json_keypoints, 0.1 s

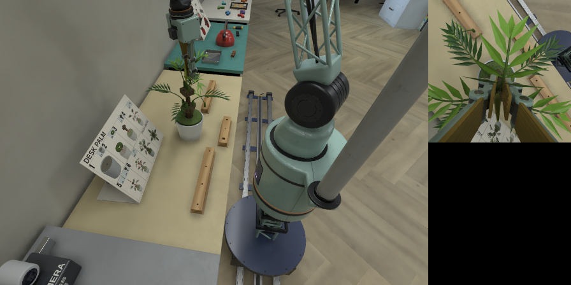R 484 -306 1089, -8 -5 -100, -70 72 2, 11. Base. Camera 251 574 1583, 9 -68 -72, -99 -15 2
{"arm": {"points": [492.8, -300.0, 1208.1, 494.4, -317.5, 1088.4, 472.9, -295.2, 1088.9]}, "base": [0.0, 0.0, 0.000]}

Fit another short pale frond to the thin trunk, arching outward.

{"arm": {"points": [492.8, -300.6, 1195.3, 492.0, -312.8, 1075.5, 478.1, -298.4, 1075.8]}, "base": [0.1, 0.1, 0.000]}
